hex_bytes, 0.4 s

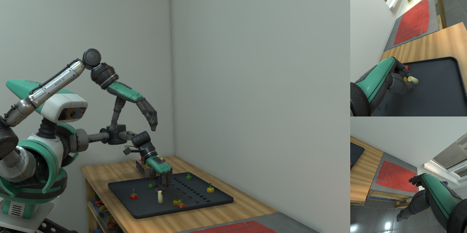R -128 188 1192, 0 100 0, 100 0 3, 96, tips 15 -12 123, 21 106 124, 4 106 125, -13 107 122, -28 104 102. L -74 512 1600, 0 100 0, -79 0 61, 5, tips 15 -32 124, 15 -61 126, 6 -44 69, -10 -41 61, -21 -40 55. Base. Camera 579, 0 13 99, 100 3 0

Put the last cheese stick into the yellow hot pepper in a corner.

800800800800800800000800800800800800800800800800800800800800800800510B0B70B800800800FFF800800800800800800800800800800800800800800800800800800
